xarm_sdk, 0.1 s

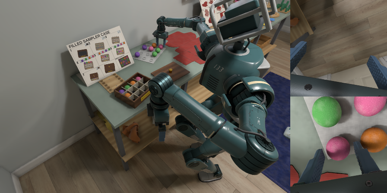R 263 -722 45, 0 -1 -100, 83 -56 0, 53. L 408 274 268, 0 0 -100, 0 100 0, 110. Base. Camera 473 682 842, -2 -70 -71, -100 7 -4
right.set_servo_cartesian([262.6, -722.0, 44.7, 179.9, 0.5, 56.2])
right.set_gripper_position(411)
left.set_servo_cartesian([408.4, 273.7, 268.0, -179.8, -0.2, -180.0])
left.set_gripper_position(850)
base.move(0.0, 0.0, 0.0)

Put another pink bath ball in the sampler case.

right.set_servo_cartesian([262.6, -722.0, 40.7, 179.8, 0.5, 56.2])
left.set_servo_cartesian([408.4, 273.8, 268.1, -179.8, -0.2, -180.0])
base.move(0.2, 0.2, 0.0)
